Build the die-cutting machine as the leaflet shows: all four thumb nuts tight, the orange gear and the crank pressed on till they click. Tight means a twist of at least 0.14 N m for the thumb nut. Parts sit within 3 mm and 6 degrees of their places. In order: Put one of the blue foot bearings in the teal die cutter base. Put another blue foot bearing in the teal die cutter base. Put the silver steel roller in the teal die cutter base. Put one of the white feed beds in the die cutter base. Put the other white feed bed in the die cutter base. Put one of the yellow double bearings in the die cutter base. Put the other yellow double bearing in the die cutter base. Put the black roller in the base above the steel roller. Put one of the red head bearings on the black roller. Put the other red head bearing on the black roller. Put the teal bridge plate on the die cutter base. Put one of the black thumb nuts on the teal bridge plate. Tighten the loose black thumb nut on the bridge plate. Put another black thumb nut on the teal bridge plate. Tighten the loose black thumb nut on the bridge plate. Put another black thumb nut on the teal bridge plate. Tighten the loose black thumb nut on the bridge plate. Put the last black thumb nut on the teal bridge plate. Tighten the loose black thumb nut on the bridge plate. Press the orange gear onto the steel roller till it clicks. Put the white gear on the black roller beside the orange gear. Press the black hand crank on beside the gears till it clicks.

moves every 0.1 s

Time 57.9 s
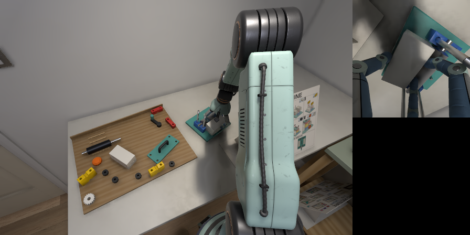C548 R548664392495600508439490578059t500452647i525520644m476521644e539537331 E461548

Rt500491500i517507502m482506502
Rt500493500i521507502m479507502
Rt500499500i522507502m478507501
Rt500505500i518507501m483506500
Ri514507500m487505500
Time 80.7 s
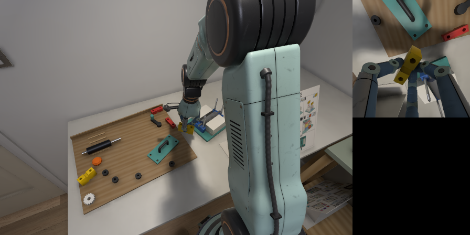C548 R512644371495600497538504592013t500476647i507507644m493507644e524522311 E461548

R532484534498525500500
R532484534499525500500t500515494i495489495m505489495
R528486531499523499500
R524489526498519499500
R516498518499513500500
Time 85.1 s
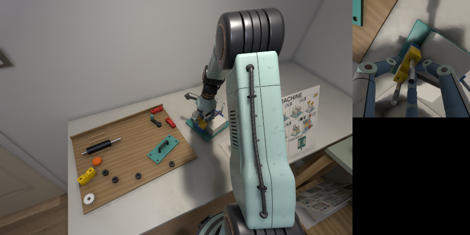C548 R531660391493600498578507562026t500469647i513509644m487510644e532537331 E461548

Rt500501500m488505502
Ri505502501m495502501
hold
Rt500502500
Ri501500500m499500500
hold
R500499500
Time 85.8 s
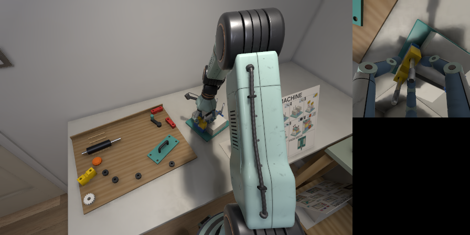C548 R531660391493600497578507562042t500471647i525514646m475515646e532537331 E461548

R500492500
R500483500
R500470500
R499461500
R492463496500497500500
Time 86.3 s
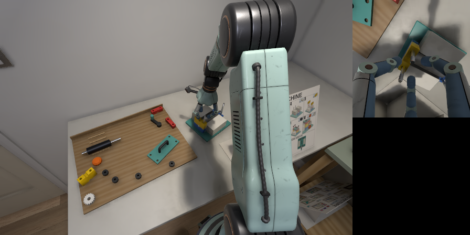C548 R531648391493600498578507562042t500471647i525514646m475515646e532531325 E461548

R483472491500493500500
R471488485500488499500
R461500480501484499500t500499500i501501500m499500500
R456506477501482500500
R454507475501481500500
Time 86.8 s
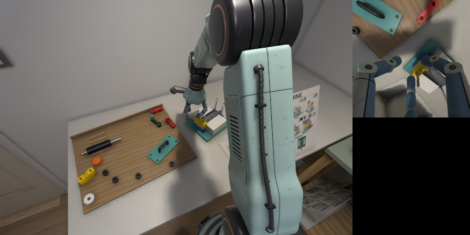C548 R514642382495600498562505579043t500471647i525515646m474515646e525525316 E461548

R455507475501481500500
R454507475501480500500
R454507476501481500500
R454507476501481501500
R454507475501481501500
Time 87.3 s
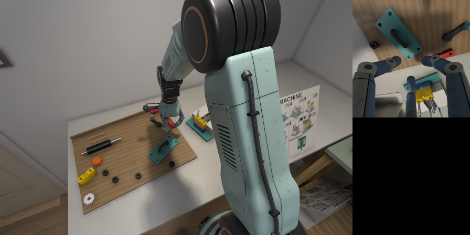C548 R489646369496600499530502595044t500470647i526515646m474515646e515524311 E461548

R454507475501481500500
R454506476500481500500
R454507476500481500500
R455507476501481500500
R455507476501481500500
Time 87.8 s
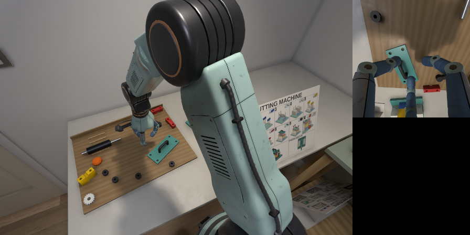C548 R464650356498600499494500600044t500470647i526515646m474515646e503527307 E461548

R454507476500481500500
R454507476500481500500
R454507475500481501500
R455507475500481501500
R454507475500481500500
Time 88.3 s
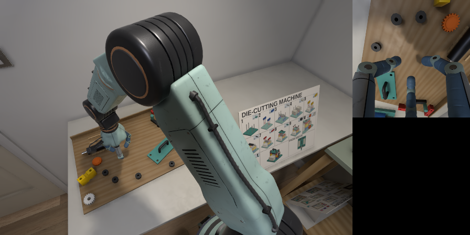C548 R438654342499600500459500591044t500470647i526515646m474515646e490533304 E461548

R454507476501481500500
R454507476501481500500
R455507476500481500500
R458507478500482500500
R463506480500485500500
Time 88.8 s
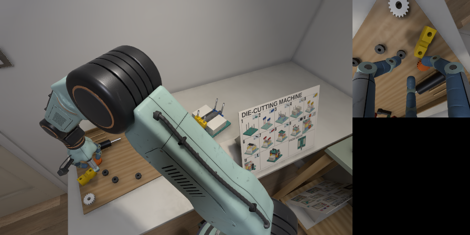C548 R414657330500600500429500571044t500470647i526515646m474515646e476542300 E461548

R473504486500489500500
R482503491500493501500
R492501496500496501500
R498500498
hold
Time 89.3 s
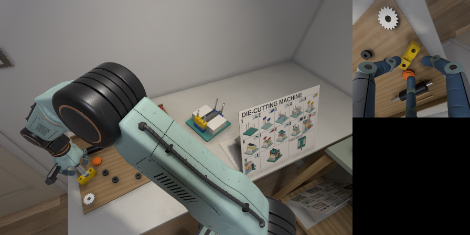C548 R405659325500600501421500561044t500470647i526515646m474515646e471547298 E461548

R500500500
R500501500
R500507501499501500500
R500513501
R500519501
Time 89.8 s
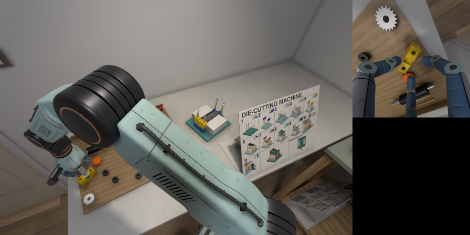C548 R405663325500600500422500562044t500470647i526515646m474515646e470548298 E461548

R500521500500501500500
R500518500
R501513500
R500506500
R500502500
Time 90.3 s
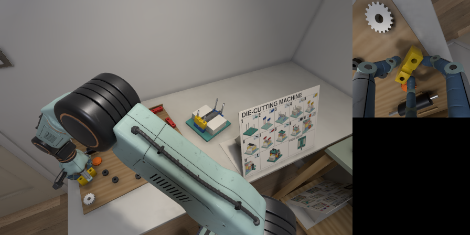C548 R405670325500600500422500563044t500470647i526515646m474515646e467553299 E461548

hold
Rt500506500i496497500m504498500
hold
Rt500506500m504498500
Rt500506500i496498500m504498500
Rt500506500i496498500m504498500
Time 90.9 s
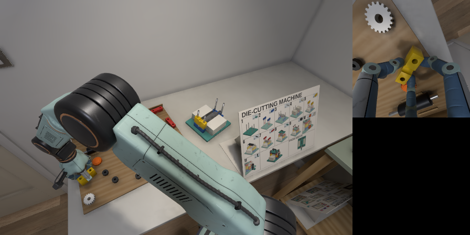C548 R405670325500600500422500563033t500477647i522512646m478512646e467553299 E461548

Rt500503500i496498500m504498500
Rt500500499i496497500m499500500
Ri495497500m499500500
Ri498498500
Rt500508497i495496497m507495497
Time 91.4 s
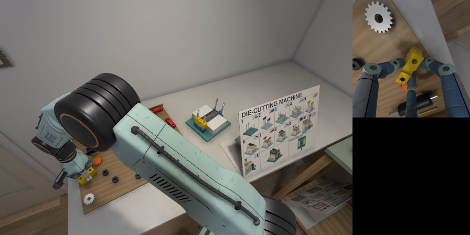C548 R405670325500600500422500563029t500477647i517511647m479512647e467553299 E461548

Rt500513495i490493494m513492494
Rt500516493i486490491m517490491
Rm512491494
Rt500516493i492490494m506491496
Rt500515494i492491495m507492496
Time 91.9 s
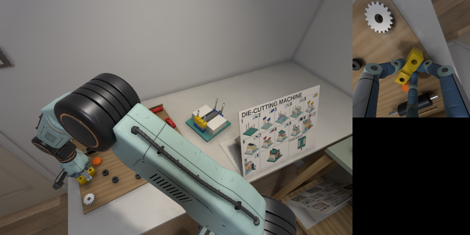C548 R405670325500600500422500563017t500480646i510510643m490510643e467553300 E461548

Ri493491495
hold
R500499500
R501491501
R504483502500499500500
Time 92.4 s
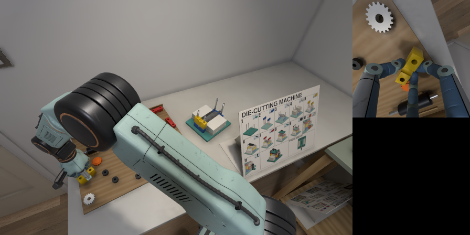C548 R405668325500600500422500563016t500480647i509511643m491511643e468552299 E461548

R515479508500496500500
R527479515500493499500
R539482523500490499500m504491496
R547487527500488499500
R550488529500487499500
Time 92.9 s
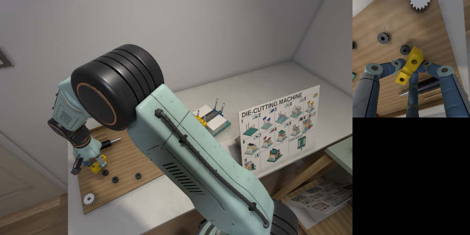C548 R422659335500600500414500551016t500480647i509511643m491511643e479540302 E461548

R551488529501486499500
R552489529501486499500
R551489529500487498500
R551488530500487498500
R551488530500486498500
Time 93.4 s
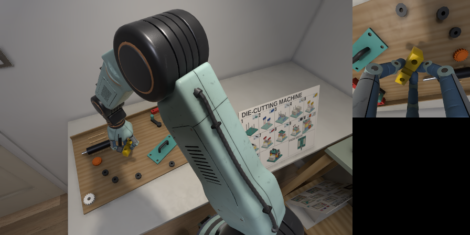C548 R450653350501600501404501527016t500480647i509511643m491511643e495531306 E461548

R551489529501486498500
R551489529501487499500
R552489530500487499500
R551489530500487498500
R550489529501487498500
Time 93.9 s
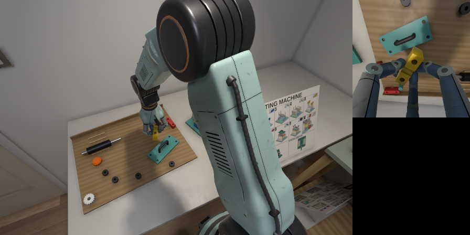C548 R478647366502600502400502502016t500480647i509511643m491511643e509526309 E461548

R551488529501486498500i494490495m504490496
R551488529500486498500
R551489530500487498500i493491495m505491496
R552489531500487498500
R550489529500487498500
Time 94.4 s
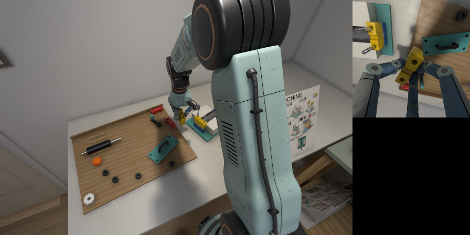C548 R506640382504600503403504477016t500480647i509510643m491510643e520525313 E461548

R551489530501486498500
R551489530501486498500
R551489529500487498500
R551489529500487499500
R551489530500487499500
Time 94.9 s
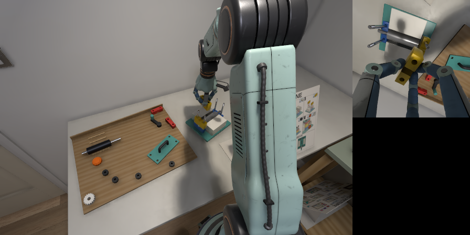C548 R534634398504600504412506453016t500480647i508510643m491510643e531528320 E461548

R548491528500487498500
R540498523501489498500
R531506518501492498500
R518514510500496499500
R506517504
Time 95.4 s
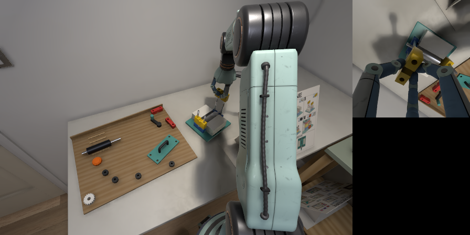C548 R554635409505600505422507438016t500480647i508510643m491510643e539534328 E461548

R500511501i495491496
R499504499
R500500499501500500500
hold
hold
